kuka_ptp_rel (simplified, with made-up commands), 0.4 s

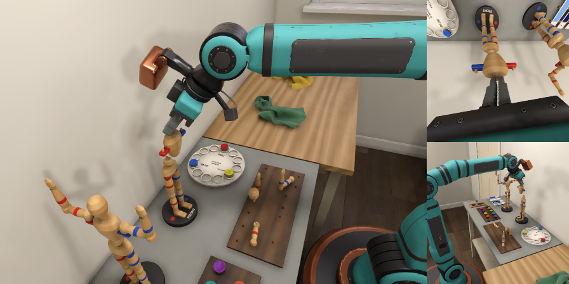R joints -18 -10 100 2 51 -3, 663 200 336, 58 21 -79, -35 94 0, 5. Camera 324 562 679, 41 -66 -63, -88 -48 -7

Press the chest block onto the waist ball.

PTP_REL {A1 0.17, A2 1.17, A3 0.05, A4 0.01, A5 -1.03, A6 -0.03}
GRIP(0.0)
